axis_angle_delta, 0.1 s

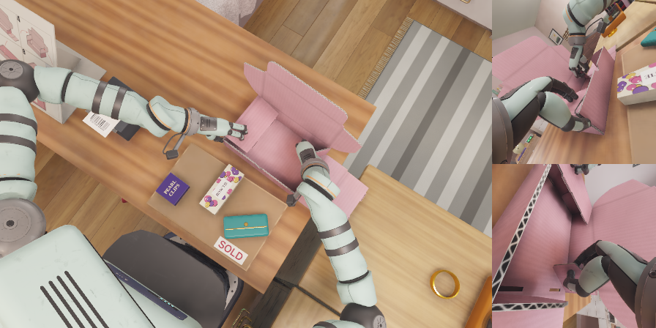R 558 -137 34, 37 -19 -91, 60 79 8, 0, tips 15 30 91, 16 42 92, 5 38 52. L 478 56 65, 22 -33 -92, -51 77 -40, 44, tips 14 -11 104, 18 -65 105, 4 -71 105. Base. Camera 227 -119 976, 23 11 -97, 53 -85 2

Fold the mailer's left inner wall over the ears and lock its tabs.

right position: -0.1 0.2 -0.2; rotation: 0.64 0.53 0.55 0.3; thumb: 0.5 1.8 -1.1; index: 0.4 -1.6 -1.3; middle: 0.0 0.0 0.0
left position: 0.1 -0.1 -0.3; rotation: 0.95 -0.29 -0.13 0.1; gripper: 4.2; thumb: -0.1 -0.3 0.0; index: 0.0 0.0 0.0; middle: 0.0 0.0 0.0
base: 0.0 0.0 0.0
